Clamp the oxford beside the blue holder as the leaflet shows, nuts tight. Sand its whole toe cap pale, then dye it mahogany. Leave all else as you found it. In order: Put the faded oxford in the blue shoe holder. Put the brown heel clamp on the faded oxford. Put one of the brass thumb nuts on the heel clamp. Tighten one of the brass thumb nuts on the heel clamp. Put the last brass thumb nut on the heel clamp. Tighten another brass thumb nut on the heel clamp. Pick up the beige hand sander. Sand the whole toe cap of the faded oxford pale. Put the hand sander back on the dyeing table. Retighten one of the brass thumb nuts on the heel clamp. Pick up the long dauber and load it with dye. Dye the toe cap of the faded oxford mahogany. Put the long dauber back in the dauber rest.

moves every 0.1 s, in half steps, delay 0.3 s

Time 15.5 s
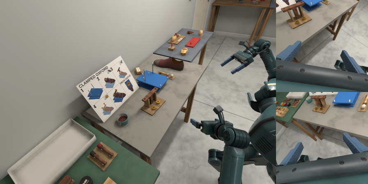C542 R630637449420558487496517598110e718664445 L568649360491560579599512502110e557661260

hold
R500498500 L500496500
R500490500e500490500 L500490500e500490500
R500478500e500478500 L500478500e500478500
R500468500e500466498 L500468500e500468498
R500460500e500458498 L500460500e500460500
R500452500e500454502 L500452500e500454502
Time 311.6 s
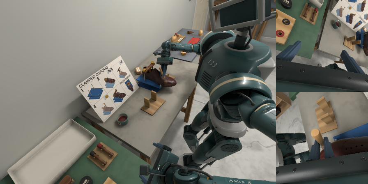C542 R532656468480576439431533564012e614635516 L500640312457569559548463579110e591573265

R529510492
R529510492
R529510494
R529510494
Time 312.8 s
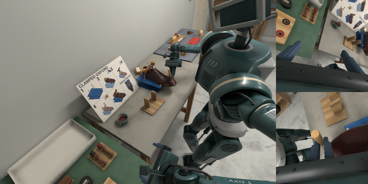C542 R547660464480576439431533564012e630635512 L500640312457569559548463579110e591573265

R477490505
R477492507
R477494507
R477496507
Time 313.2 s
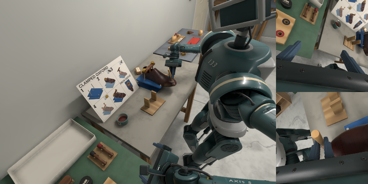C542 R546659464480576439431533564012e629634513 L500640312457569559548463579110e591573265

R475496509
R472496510
R474496511
R476496511
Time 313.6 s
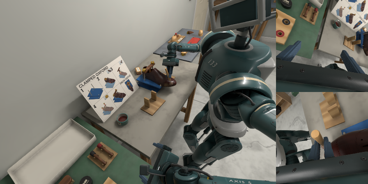C542 R541658465480576438431534564012e623633515 L500640312457569559548463579110e591573265

R476496511
R474498512
R476498511
R487500508
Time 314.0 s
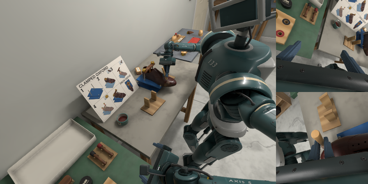C542 R536656467480576438431533564012e618633517 L500640312457569559548463579110e591573265

R495500503
hold
hold
R506504499505496495500
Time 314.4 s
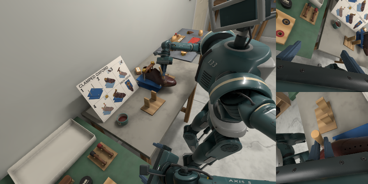C542 R531656469480576439431533564012e613634517 L500640312457569559548463579110e591573265

R511504495510492489500
R517506494512490486500
R519506497512492486500
R523508495508494489500
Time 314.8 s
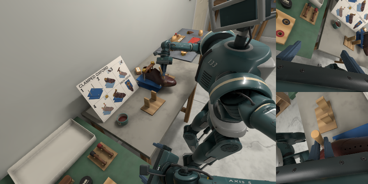C542 R532656468483579440430533563012e611633518 L500640312457569559548463579110e591573265

R529510494
R531512492
R533514493
R531512494
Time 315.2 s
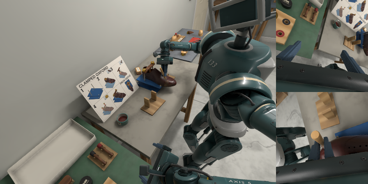C542 R535656467490582443429534562012e609632519 L500640312458569559548463579110e591573265

R531512494
R531514494
R529514496
R524512499
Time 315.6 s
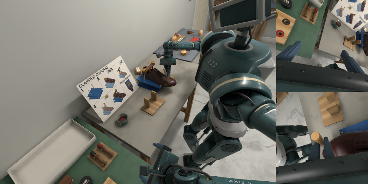C542 R541657465490582443430534562012e616629519 L500640312458569559548463579110e591573265

R522512499
R522512501
R518510501
R506504503
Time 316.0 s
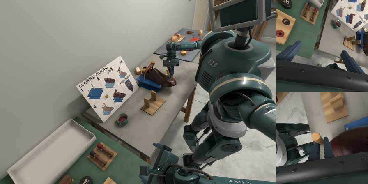C542 R546659464491582443430535562012e620628519 L500640312457569559548463579110e591573265

R489496505
R479490505
R477490507
R477492507
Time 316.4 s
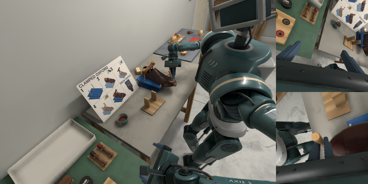C542 R548660464492582444430536562012e623627519 L500640312457569559548463579110e591573265

R475494509
R472496510
R472496510
R472496510
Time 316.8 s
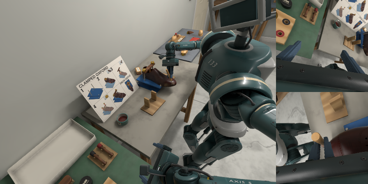C542 R543658464492582443430536562012e617628520 L500640312457569559548463579110e591573265

R472498512
R474498512
R472498514
R472498514
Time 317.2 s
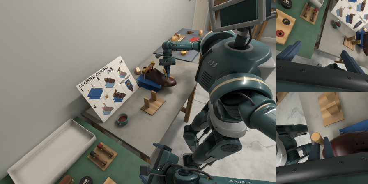C542 R539657466492582443430536562012e613630519 L500640312457569559548463579110e591573265

R476500513
R493502505
R512504498
R523506493
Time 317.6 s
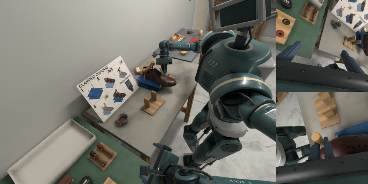C542 R533656468492582443430536562012e607631519 L500640312457569559548463579110e591573265

R530508490
R529510492
R529510492
R529510492
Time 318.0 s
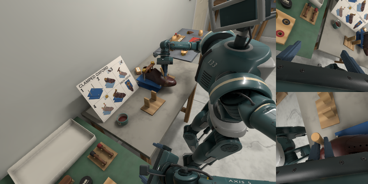C542 R535656467490582444430534562012e609631519 L500640312457569559548463579110e591573265

R527510494
R529510496
R529512498
R525510497
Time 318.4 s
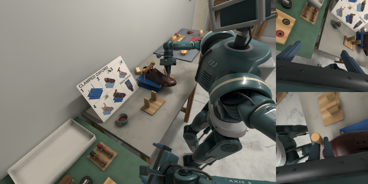C542 R541657465490582444430534562012e616628520 L500640312457569559548463579110e591573265

R522510499
R520512499
R518512499
R504502501
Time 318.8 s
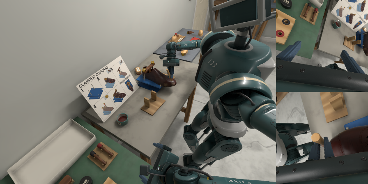C542 R546659464491582444430535562012e621625520 L500640312457569559548463579110e591573265

R488494502
R479490505
R477490505502500500500
R477492507
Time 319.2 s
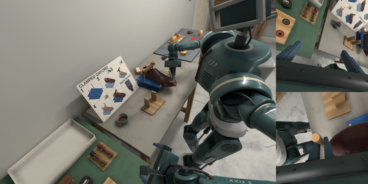C542 R548660464492582444430535562012e622625520 L500640312457569559548463579110e591573265

R477494507
R475496509
R475496509
R472496510
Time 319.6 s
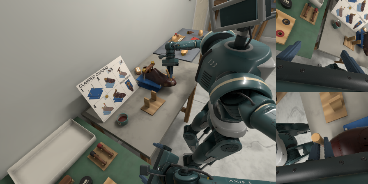C542 R543658464492582444430535562012e618626521 L500640312457569559548463579110e591573265

R472498510
R474498512
R474498512
R474498512
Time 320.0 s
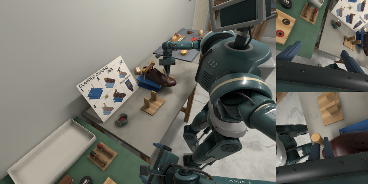C542 R538657466492582444430536562012e612628520 L500640312457569559548463579110e591573265

R476500513
R487500508
R493502505
hold
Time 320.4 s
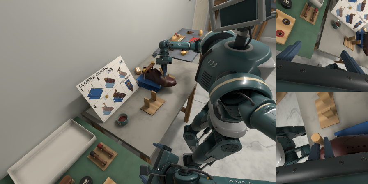C542 R533656468492583444430535562012e607630520 L500640312457569559548463579110e591573265

hold
R500498502508498497500
R500494500515496492500
R502492498518496488500
R503492494516496488500
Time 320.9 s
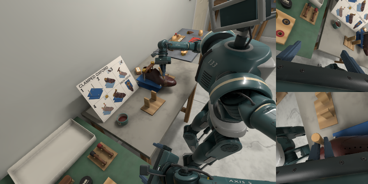C542 R532656469492582444430536562012e606631519 L500640312457569559548463579110e591573265

R498498484520494489500
R493504477528492490500e433502489
R489510474530492490500e431492490
R491512475529492492500e435488489
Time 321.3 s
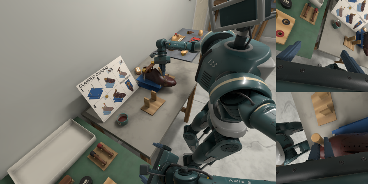C542 R532655468500589454431533564012e598631519 L500640312457569559548463579110e591573265

R493514475529492492500e435488485
R493516477530492490500e434488481
R493518479530492490500e435486477
R495518479528492490500e439486475
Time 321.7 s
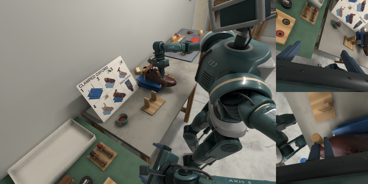C542 R530657463509596474429524566012e584630516 L500640312457569559548463579110e591573265

R497520479528492490500e441486474
R497522481530492490500e440484469
R497522481530490490500e440476467
R497524481530490490500e440468467
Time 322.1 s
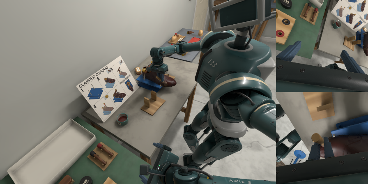C542 R529660458517598497427515566012e570627511 L500640312457569558548463579110e591573265

R500526488528492490500e446468468
R503526494526494489500e454472469
R504516501517496494500e474476484
R503506505e492482499
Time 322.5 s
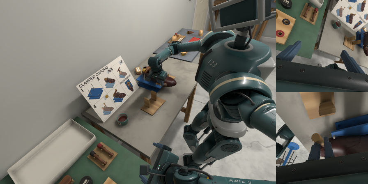C542 R528665454524595520423506563012e557622504 L500640312457569558548463579110e591573265

R507504507e503486508
R511504508e505486511
R518504504e501486506
R522504503e501492504
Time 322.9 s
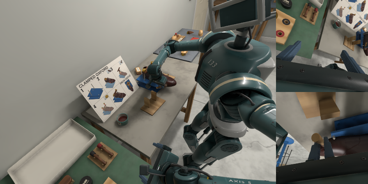C542 R529669454527590533421501561012e550617501 L500640312458569559548463579110e591573265

R524504503503500496500e500492502
R526504504e500490502
R526502504e500492502
R520502505e498488502
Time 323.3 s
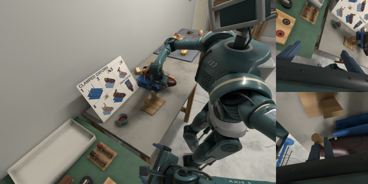C542 R531669453526591532421501561012e551613502 L500640312457569559548463579110e591573265

R507502507e496488499
R495500509e494482499
R488500512e492480497
R482500514e492482497
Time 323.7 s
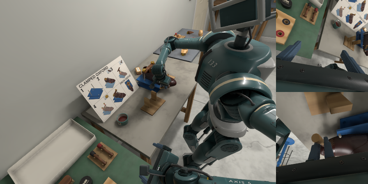C542 R534670452526591532421501561012e550611503 L500640312457569559548463579110e591573265

R482500514e493486495
R482500516e493484495
R482500516e493482495
R484500516e493482495
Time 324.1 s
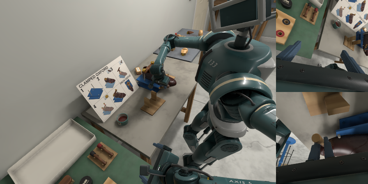C542 R532669453528591531422503562012e549608502 L500640312457569559548463579110e591573265

R497500510e494482497
R511500506e496486497
R520500503e498490500
R522502501
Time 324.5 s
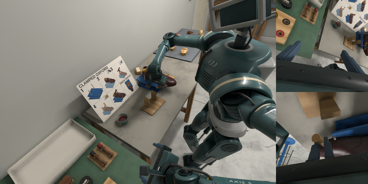C542 R529669454528591531422502562012e548604502 L500640312457569559548463579110e591573265

R524502501
R524502501
R524502501
R522502501
